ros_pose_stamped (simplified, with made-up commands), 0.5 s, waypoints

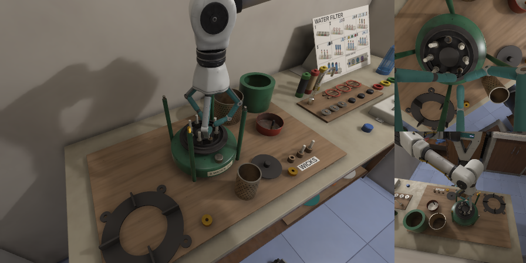R 516 66 945, 0 0 -100, -95 -31 0, 16, tips 0 -14 167, 13 7 168, -13 8 168. Camera 182 271 1322, 65 -32 -69, -48 -88 -5
pose: {position: {x: 0.5162, y: 0.0660, z: 0.9451}, orientation: {x: -0.810, y: 0.587, z: 0.001, w: 0.001}}
gripper: {position: 0.0164}
thumb: {thumb_x: 0.0000, thumb_y: -0.0143, thumb_z: 0.1671}
index: {index_x: 0.0130, index_y: 0.0070, index_z: 0.1676}
middle: {middle_x: -0.0126, middle_y: 0.0077, middle_z: 0.1676}

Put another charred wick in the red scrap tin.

pose: {position: {x: 0.5174, y: 0.0670, z: 0.9140}, orientation: {x: -0.810, y: 0.586, z: 0.002, w: 0.001}}
gripper: {position: 0.0163}
thumb: {thumb_x: 0.0000, thumb_y: -0.0141, thumb_z: 0.1670}
index: {index_x: 0.0127, index_y: 0.0069, index_z: 0.1677}
middle: {middle_x: -0.0121, middle_y: 0.0078, middle_z: 0.1669}
